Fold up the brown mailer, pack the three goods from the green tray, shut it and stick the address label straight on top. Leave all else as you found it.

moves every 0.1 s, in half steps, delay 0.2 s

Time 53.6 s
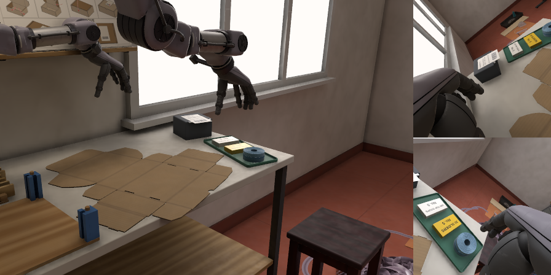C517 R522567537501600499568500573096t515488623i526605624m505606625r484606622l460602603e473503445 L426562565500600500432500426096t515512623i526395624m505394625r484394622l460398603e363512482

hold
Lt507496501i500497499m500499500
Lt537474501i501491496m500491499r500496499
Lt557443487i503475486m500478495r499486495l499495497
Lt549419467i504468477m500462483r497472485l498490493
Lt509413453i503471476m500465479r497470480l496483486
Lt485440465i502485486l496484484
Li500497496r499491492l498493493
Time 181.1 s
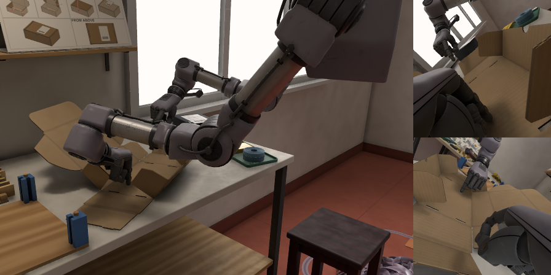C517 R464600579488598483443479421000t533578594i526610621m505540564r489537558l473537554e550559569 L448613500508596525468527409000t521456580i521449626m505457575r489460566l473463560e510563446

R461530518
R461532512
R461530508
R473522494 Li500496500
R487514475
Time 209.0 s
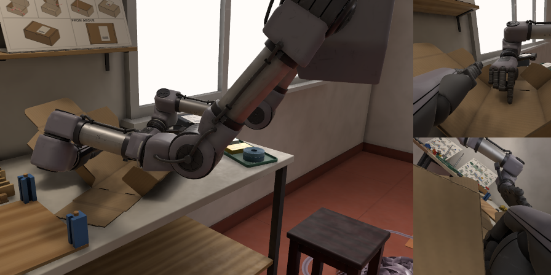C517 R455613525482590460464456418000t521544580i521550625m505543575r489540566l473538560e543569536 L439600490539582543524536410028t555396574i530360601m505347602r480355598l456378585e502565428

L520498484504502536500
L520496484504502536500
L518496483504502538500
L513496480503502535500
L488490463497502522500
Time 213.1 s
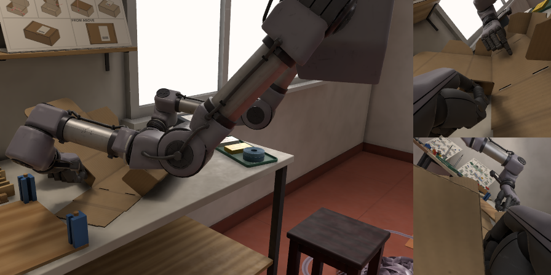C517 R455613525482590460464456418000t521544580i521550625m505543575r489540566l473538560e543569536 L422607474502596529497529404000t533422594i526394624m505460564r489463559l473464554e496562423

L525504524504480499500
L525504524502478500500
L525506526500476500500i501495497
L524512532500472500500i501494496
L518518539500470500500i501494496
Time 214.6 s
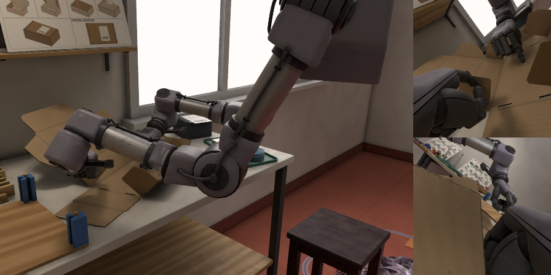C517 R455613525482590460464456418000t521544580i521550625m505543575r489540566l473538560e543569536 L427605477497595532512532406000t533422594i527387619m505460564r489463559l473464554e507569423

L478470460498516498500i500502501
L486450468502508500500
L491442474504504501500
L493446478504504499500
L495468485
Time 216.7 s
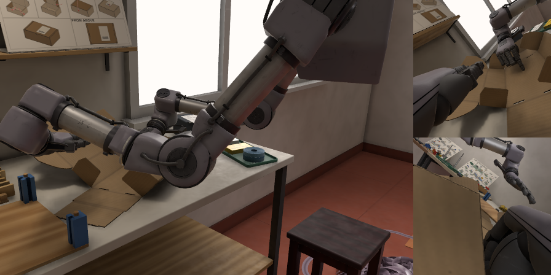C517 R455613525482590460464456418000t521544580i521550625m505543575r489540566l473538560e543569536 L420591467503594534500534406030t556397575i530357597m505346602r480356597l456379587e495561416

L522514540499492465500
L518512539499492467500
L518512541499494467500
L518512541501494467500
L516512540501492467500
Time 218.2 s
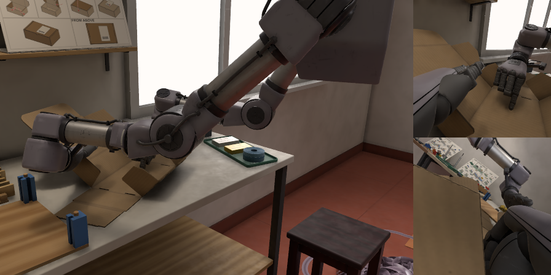C517 R455613525482590460464456418000t521544580i521550625m505543575r489540566l473538560e543569536 L437602494559570541534524409030t555396575i530357597m505346602r480356597l456378585e492557433

L523510489511508515500
L523512489509508514500l500501501
L523512489509508514500
L523512487509508514500l500501502
L530516484511512515500
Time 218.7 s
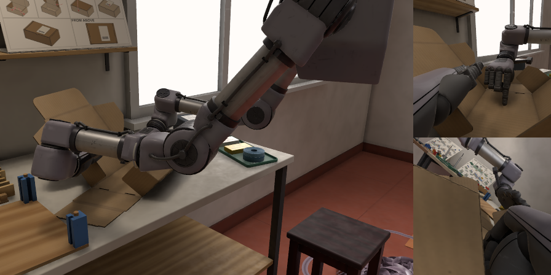C517 R455613525482590460464456418000t521544580i521550625m505543575r489540566l473538560e543569536 L441603492550574544524538410030t555396575i530357597m505346602r480356597l456377584e498562429

L537520479513516517500
L544526475512518511500l501503503
L544526475508518502500l501504504
L529518482503512497500l501502502
hold
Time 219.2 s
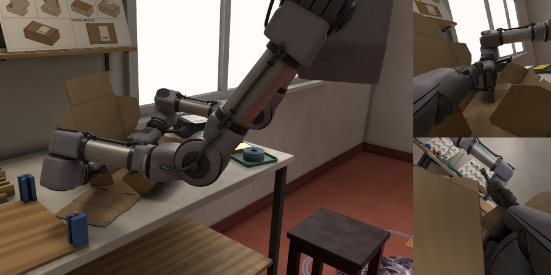C517 R455613525482590460464456418000t521544580i521550625m505543575r489540566l473538560e543569536 L449607488544576547505550414030t555396575i530357597m505346602r480356597l456378585e503566425

hold
hold
L505508497
L505514497
L505518497
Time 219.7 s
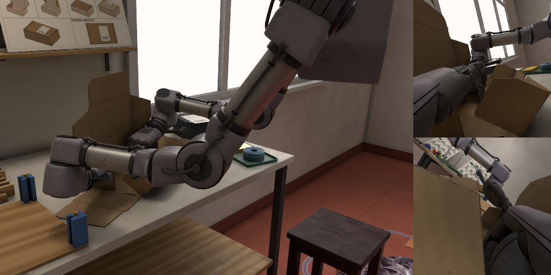C517 R455613525482590460464456418000t521544580i521550625m505543575r489540566l473538560e543569536 L451608486546576547502551414030t555396575i530357597m505346602r480356597l456378585e503566425

L505518495
L507518495
Ri500501500 L507518495
Ll501502503
hold
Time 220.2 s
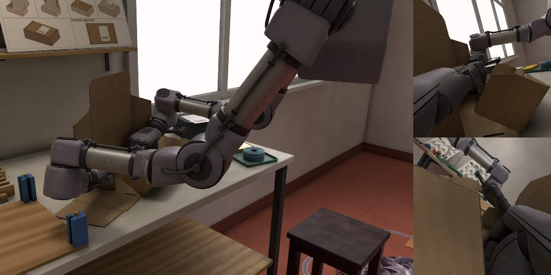C517 R455613525482590460464456418000t521544580i521550625m505543575r489540566l473538560e543569536 L451609486544576547501553415030t555396575i530357597m505346602r480356597l455376583e503566425

hold
R508474493 L507518495
R512442492503502495500 L507520495l501504505
R515418497505508497500
R523410505507514497500i500502501 L504520499
R531406507507514495500i500501501 L507520497l501504506
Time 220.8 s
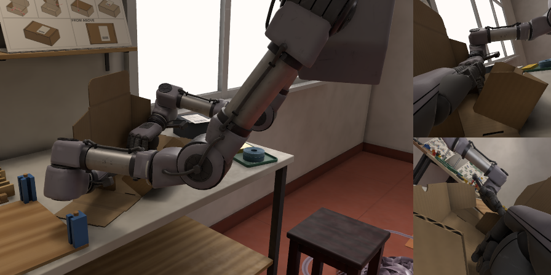C517 R456602524483591463460459418000t521544580i520547625m505543575r489540566l473538560e546571534 L451610486543577548500553415030t555396575i530357597m505346602r480356597l455376582e503566425

R530410504505514495500i500499500
R518444504i500499500 L507522497l502506508
Ll502509511
R504500499
R502502498500500500500 Ll502508509
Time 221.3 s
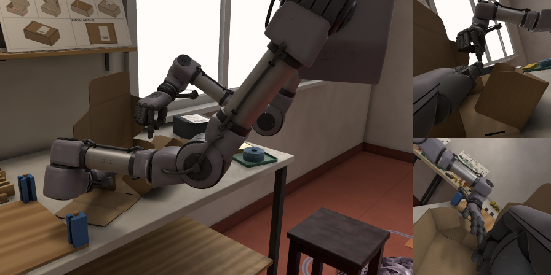C517 R462585526482593468452463420000t521544580i520547624m505543575r489540566l473538560e550573532 L451610486542577548499553415030t555396575i530357597m505346602r480356597l455375582e503566425

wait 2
Ll502507507
hold
R504502501 Ll501506507
R506502499 Ll502507507
R504502499 Ll502507507
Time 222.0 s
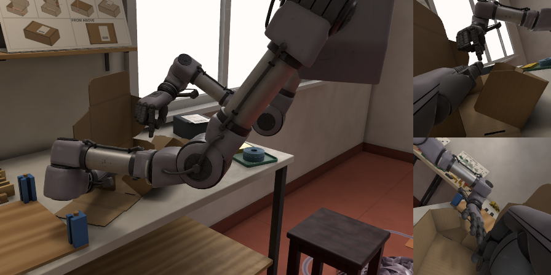C517 R462585526482593468452463420000t521544580i520546624m505543575r489540566l473538560e550573532 L451610486542577548499553415030t555396575i530357597m505346602r480356597l456379586e503566425

Ll501506506
Ll501504505
Ll501504505
Rt502502501i500502501
Rt513513507i503532505m500500515r500499507l500500501
Rt526528508i506565497m500529545r500508534l501499513
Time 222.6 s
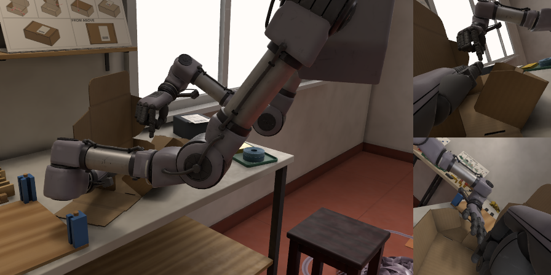C517 R462585526482593468452463420000t521544581i520547624m505543575r489540566l473538560e551573532 L451610486542577548499553415030t555396575i530357597m505346602r480356597l456378585e503566425

Rt530539502i508580480m500582543r497550553l496522540
Rt522542491i507563468m500601512r492594530l487566537
Rt508533486m500574485r492593495l483581510 Ll501506507
Rt499519488l488557488
Rt496507495i500504496m500505495
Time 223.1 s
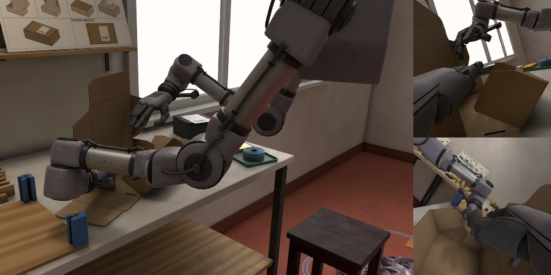C517 R462585525482593468452463420029t560596581i530638604m505642613r482627613l461597603e551573532 L451610486542577548499553415030t555396575i530357597m505346602r480356597l456378585e503566425

Rt498497505i500498502m500475514r501494505l499502498
Rt494489513i498485512m500420512r505446522l505477512
Rt487482516i497475518m500398472r509403497l514435506
Rt479481513i498482512m500426444r507411454l516423472
Rt484488506i499490506m500473451r503453441l510449452 Ll502507508
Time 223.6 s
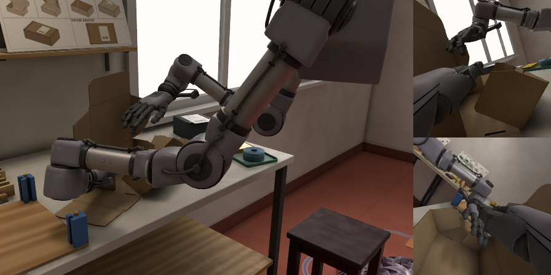C517 R462585526482593468452463420000t547589590i528621616m505549603r488561612l467569603e551573532 L451610486542577548499553415030t555396575i530357597m505346602r480356597l456378585e503566425

Rt491494502i499492504l503484464
Rt497496502m500500493
Rt498497502m500501495r500501495l500501495
R518508502503504507500t498498501m500501496
R546518506508510518500t499500499
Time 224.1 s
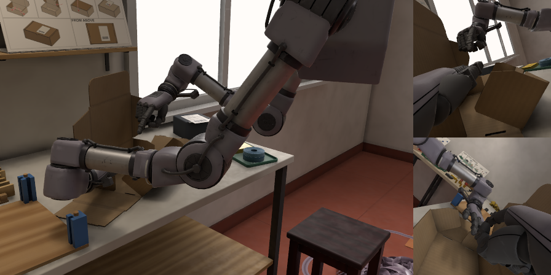C517 R462585526482593468452463420000t534578595i527611621m505539566r489537561l473536557e551573532 L451609487542577548499554416030t555396575i530357597m505346602r480356597l456378585e503566425

R570526507514516528500r500500499l500500499
R574528506516516530500 L511522494
R572530508516516532500
R570530507514516532500
R572530508514516532500
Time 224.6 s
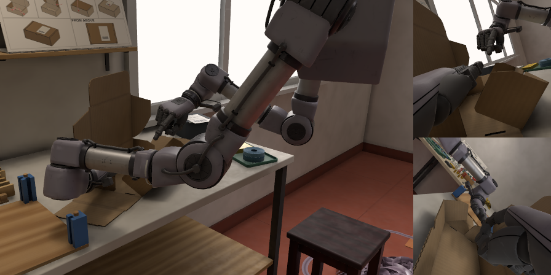C517 R476591528456588483451461422000t533578594i526611621m505540564r489537559l473536555e579578528 L450609486542577548499553415030t555396575i530357597m505346602r480356597l456378586e503566425

R570530507516516530500
R564534500512514527500
R549536484508512520500
R538538476506510518500 Ll501506506
R535540471505508515500
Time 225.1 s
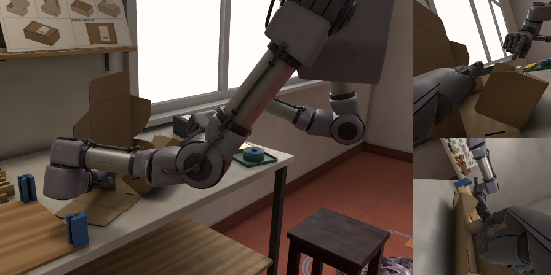C517 R492599529434575500451457424000t533578594i526611621m505540564r489537559l473536555e610573521 L451609487542577548499553415030t555396575i530357597m505346602r480356597l456378586e503566425

R527542481504506511500
R508542493501504504500 Ll501505506
R494540501500504500500
R491540502500502498500
R493528503500502498500
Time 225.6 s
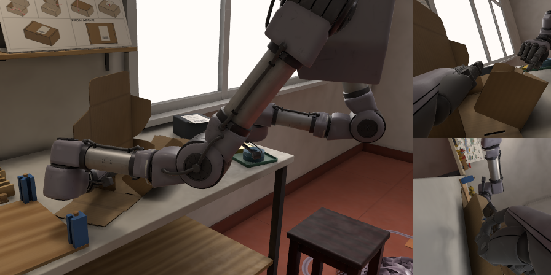C517 R496610526428569507450455426000t533578594i526611621m505540564r489537559l473536555e616571514 L451609486542577548499553415030t555396575i530357597m505346602r480356597l456378585e503566425

R490506506
R482488508497496493500
R467476511495488485500
R457474517493482478500
R459478518489482473500
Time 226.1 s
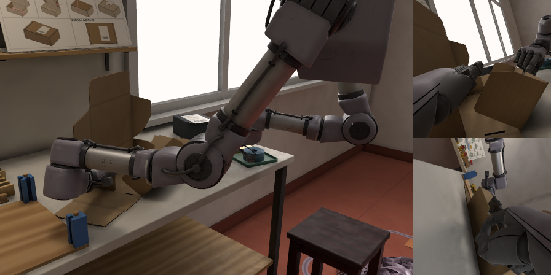C517 R489610528433574501451457424000t533578594i526610622m505540564r489537559l473536555e609574517 L451609486542577548499553415030t555396575i530357597m505346602r480356597l456378585e503566425

R472490514491488476500
R489500506495496487500
hold
hold
hold
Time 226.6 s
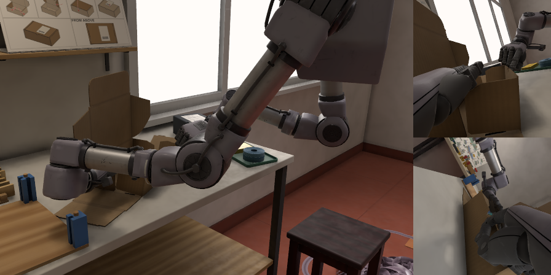C517 R485607530443582493451460423000t533578594i526610622m505540564r489538559l473536555e597577524 L451609486542577548499553415030t555396575i530357597m505346602r480356597l456378585e503566425

R502508498498500498500 L509526498495500487500l502507507
L508532500498500498500
L506534499501500506500
L504530501500500508500l502506506
Ri500500499 L502528502502500511500l502506507
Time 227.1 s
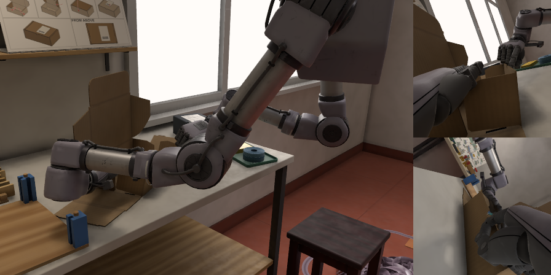C517 R485607530444582493451460423000t533578594i526610622m505540564r489538558l473536555e597577524 L450611487535579550494556417030t555396575i530357597m505346602r480356597l456380587e503567425

L503530505503500513500l501505506
L507530504503500513500l501503503
R509510498 L513528499t503501500l500499500
hold
Ri500500501r500499499 Lt507502500l500498498
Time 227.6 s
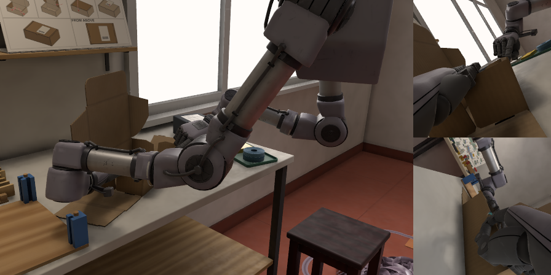C517 R483606530444582493451460423000t533578594i526610621m505540564r489538559l473536555e596577525 L446612488524581554486558420028t550394574i530357597m505346602r480356597l457383591e504567425

Lt508503500
Lt508503500
Lt505502501l500501500
Lt505502501
Ll500500499
Rr500500499 L517528498l500500499
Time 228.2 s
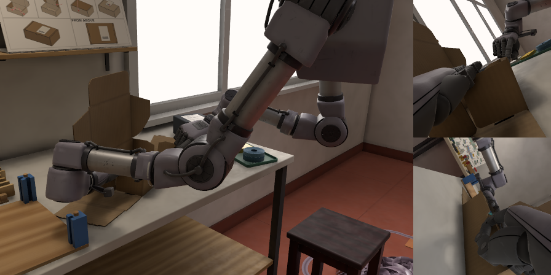C517 R484606530444582493451460423000t533578594i526610622m505540564r489537559l473536555e596577525 L447612488524581554486558420029t553395574i530357597m505346602r480356597l456380588e504567425

L515530497t509504501l500500498
L515532497t510504501l500500498
Lt509504501l500500498
L519534496t508504501l500500498
Ll500500498
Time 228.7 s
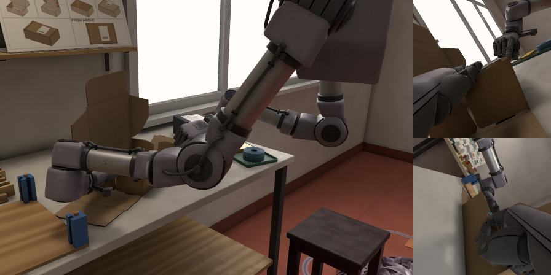C517 R483606530444582493451460423000t533578594i526610622m505540564r489538559l473536555e596577525 L446612488524581554485558420029t554396574i530357597m505346602r480356597l456379587e503566425

Lt508504501l501502501
Ll500499497
Ll500499496
R515504497 Lt508504500l500498495
R521486496498502498500 Ll500499496
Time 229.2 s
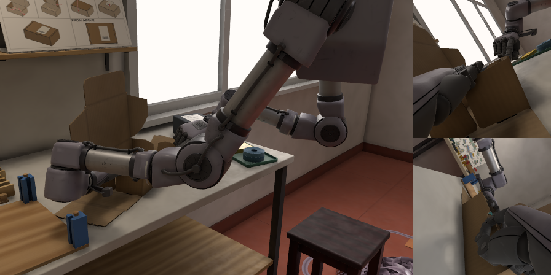C517 R483606530444582493451460423000t533578594i526610622m505540564r489538559l473536555e596577525 L446612488524581554486558420030t555396575i530357597m505346602r480356597l455376584e503566425

R521466496497504497500 L519528498r500501501l500500498
R521460496497502497500 L516530500t507503500r500501502
R515460505493504492500r500500501 L517532498t509504500r500500501l500500501
R498462528490508481500 L519532498r500501502l500501502
R480462547486510472500 L519534498498500500500r500504505
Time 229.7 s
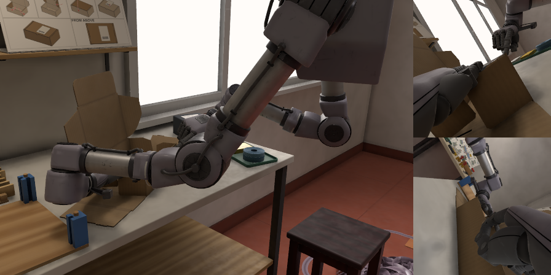C517 R487599530446584492448459425000t533578594i526610622m505540564r489537558l473536555e599577526 L446614488525580554486558420030t555396574i530357597m505346602r480353594l455376579e502566425

R474462554483510468500 L518534500l501501503
R476462552483512466500 Lr501505506l501501503
R479460551484512468500 Lt510505501
R475466550487510475500 Lt511505501r501504505l501502504
R470480553493508486500 Ll501503505
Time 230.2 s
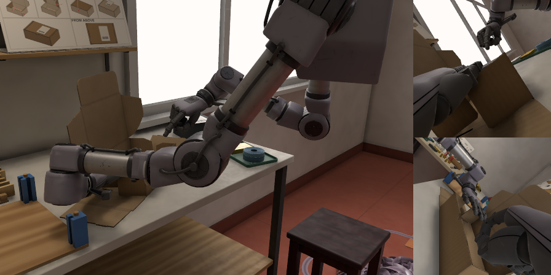C517 R480587543471594483429467437000t533578594i526610622m505540564r489537559l473536555e583576546 L446614488524580554485558420030t555396574i530357597m505346602r480355597l455375580e502566425

R466490554497508495500 Lt509504501r500503504
R466494552500508500500 Lt506503500
R470496555500510500500
R483500558500516500500 Lt507504500r500502502l501504505
R490502553502518500500 Lt506503500l501504506
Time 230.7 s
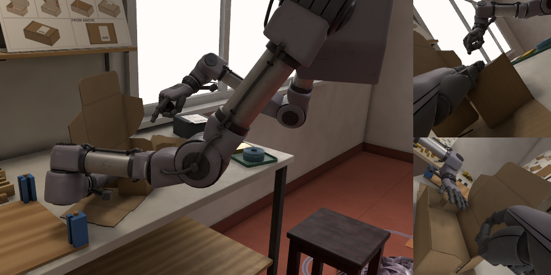C517 R469583558476595481422469445000t533578594i526610622m505540564r489537559l473536555e571571558 L446614488523580555485559420031t558397574i530357597m505346602r480356598l455375581e503566425

R487504540502516500500 Lr500502502l501504506
R478502526500512500500 Ll501505507
R475502519500510500500 Lr500501501
R473502519 Lt505502501l502508510
R466502513i500501499 Lt504502501r500500499l502508510
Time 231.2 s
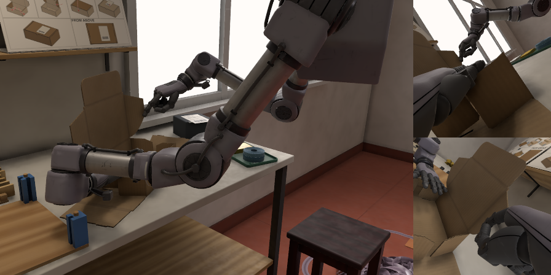C517 R463583568473595485416469455000t533578594i526610622m505540564r489537559l473536555e567569561 L446614488523580555484559421031t558397574i530357597m505346602r480357600l455374580e503566425

R468502507 Lr500499499l502508510
R485502503 Lt506503500r500498498l502509510
R515502495 Lt504502500r500498498
R552502487 Lt504502500l502509510
R577512492500498498500 Lt504502500l502508509
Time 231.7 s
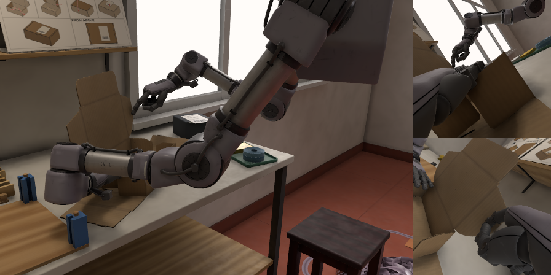C517 R455583571473595485416469456000t533578594i526609621m505540564r489537559l473536555e560568560 L445614488522580555484559421030t555396574i530357597m505346602r480356599l456377584e503566425

R585534514500496498500 Lt506502500
R569540529
R540524521498498500500
Ll502508508
R506504499
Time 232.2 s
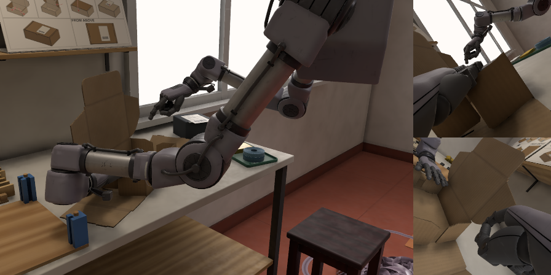C517 R472589573474595486416470454000t533578594i526610621m505540564r489537559l473536555e579566569 L446613489522580555483559421029t555396574i530357597m505346602r480355598l456378586e503566425

Ll502507507
L521534496
hold
Lt506503501
hold
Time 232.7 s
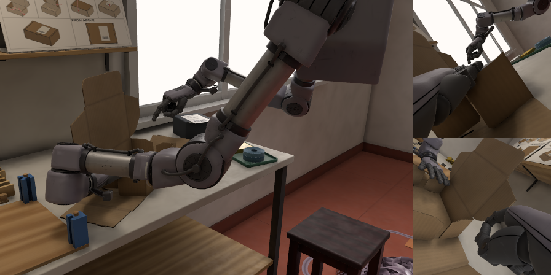C517 R472589574473595485417469454000t533578594i526610621m505540564r489537559l473536555e580566569 L446614488522580555483559421029t555396574i530357597m505346602r480355598l456380587e503566425

R518504500497510493500 Ll501505505
R534508501493522484500 Lt507503500
R544512504490530479500 Ll501504505
R544512504490530479500
R540510503490530479500 Ll501504505
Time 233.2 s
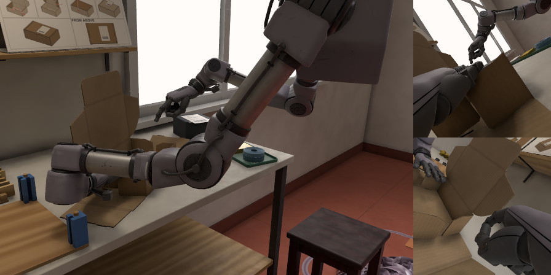C517 R477590574480597484408476468000t533578594i526610621m505540564r489537559l473536555e585566569 L446614488522580555484559421030t555396575i530357597m505346602r480355598l456379586e503566425

R538508504491530477500 Ll501505506
R538508504493528478500 Lt506503500
R538508502492528480500
R534508501490530479500 Ll502505506
R534508503491530477500 Lt506503500
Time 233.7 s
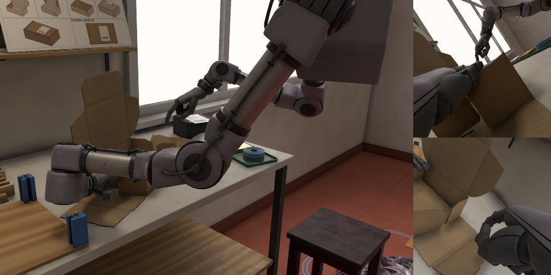C517 R486592575494598479400493497000t533578594i526610621m505540564r489537559l473536555e591566568 L446613488522580555484559421030t555396574i530357597m505346602r480355598l455377584e503566425

R532506503492528480500 Lt505502500l502506506
R532506503490530479500 Lt506503500l502507507
R532506503491530477500 Lt507503500
R530506502491530477500
R528506504490528479500 Lt510504501l501504505
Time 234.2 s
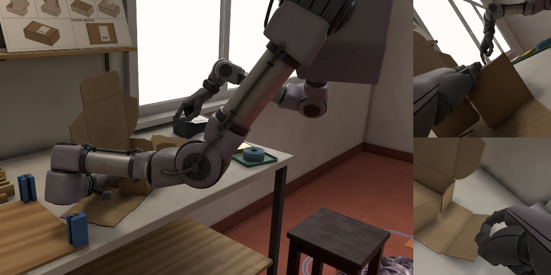C517 R494593576506595470404514525000t533578594i526610621m505540564r489537559l473536555e592566566 L446614488523580555484559421029t553396574i530357597m505346602r480355598l456379586e503566425

R525508506492526480500 L521536496t510504501
R520522504493518486500
R512542501491508496500
R511554498490502500500 Lt507503500l502506508
R509552498491498502500
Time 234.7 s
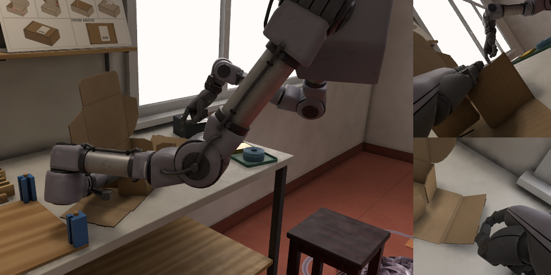C517 R498598576511591460414529541000t533578594i526610621m505540564r489537559l473536555e592567565 L445614488523580555484559421030t556396574i530357597m505346602r480355598l456378585e503566425

R507542495492490507500 L523536497
R506530489491482512500 Ll502507508
R503522486489478514500 Lt505502500l502507508
R501520486488476516500 L521536496t504502500l502508509
R500522484488476516500 Ll502508509
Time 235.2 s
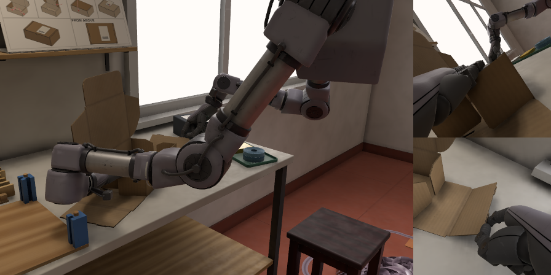C517 R498608574510588453407525528000t533579593i527610621m505540564r489537559l473536555e594566565 L446613489521580556483559421030t558397574i530357597m505346602r480355598l455377584e503566425

R499528477489474514500t500498503i500499501 L518536492t505503500l502507507
R496528471491474514500
R495530466491476512500t500497506 Lt505502501
R494530464494476509500t500496508 L516534483l502506506
R497528467496476509500t500494512 Ll502506505
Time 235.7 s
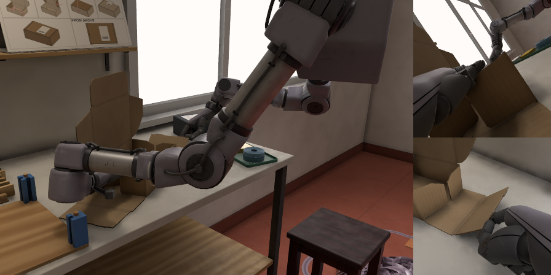C517 R496611573505584447401510507000t532582584i526610621m505540564r489537559l473536555e594565568 L446613489521580556483559421031t558397574i530357597m505346602r480355598l456379587e504567425

R497516467499476506500t500493515 Lt504502500
R497502467503476503500t500492517 Ll502505504
R498496471505476503500t500491519 Lt504502500l501504503
R497486487505474507500t500497506 Lt505502500l501504502
R497480503506474511500t501502498i500501499 Lt505502500l501503502
